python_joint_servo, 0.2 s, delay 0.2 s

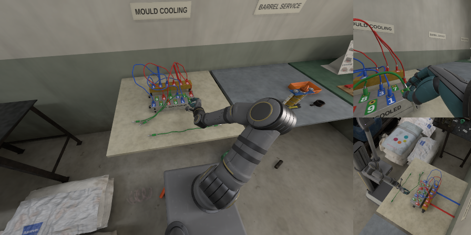R joints 58 39 54 131 4 -52 20, 563 -30 126, 74 40 -54, 62 -73 31, 8, tips 14 28 105, 20 50 106, 6 46 105. Torso joints 560. Base. Head -9 52. Camera 13 146 676, 62 -9 -78, -15 -99 0
arm.servo_j([1.015, 0.686, 0.934, 2.287, 0.077, -0.910, 0.354])
arm.gripper.move(0.008)
arm.move_thumb(0.014, 0.028, 0.105)
arm.move_index(0.020, 0.050, 0.106)
arm.move_middle(0.006, 0.046, 0.105)
torso.move(0.560)
base.move(0.000, 0.000, 0.000)
head.move(-0.149, 0.899)

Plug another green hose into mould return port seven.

arm.servo_j([0.941, 0.937, 0.940, 2.193, 0.005, -1.160, 0.523])
arm.gripper.move(0.000)
arm.move_thumb(0.015, 0.047, 0.097)
arm.move_index(0.018, 0.040, 0.103)
arm.move_middle(0.005, 0.038, 0.101)
